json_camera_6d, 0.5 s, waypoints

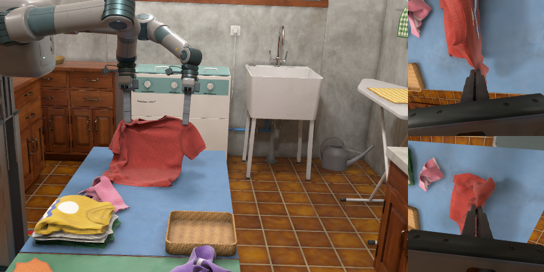R -301 -64 1855, 3 100 0, -1 0 100, 5. L -73 -56 1858, -8 100 0, -1 0 100, 3. Base. Camera 1476, 3 -95 -30
{"right": {"position": [-0.301, -0.064, 1.855], "rotation": [-1.000, 0.026, -0.014, -0.014, 0.005, 1.000], "gripper": 0.005}, "left": {"position": [-0.073, -0.056, 1.858], "rotation": [-0.996, -0.084, -0.014, -0.014, -0.003, 1.000], "gripper": 0.003}, "base": [0.000, 0.000, 0.000]}

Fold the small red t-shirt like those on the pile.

{"right": {"position": [-0.303, -0.034, 1.915], "rotation": [-1.000, 0.020, -0.017, -0.015, 0.109, 0.994], "gripper": 0.006}, "left": {"position": [-0.074, -0.026, 1.919], "rotation": [-0.997, -0.083, -0.004, -0.013, 0.110, 0.994], "gripper": 0.000}, "base": [0.000, 0.000, 0.000]}
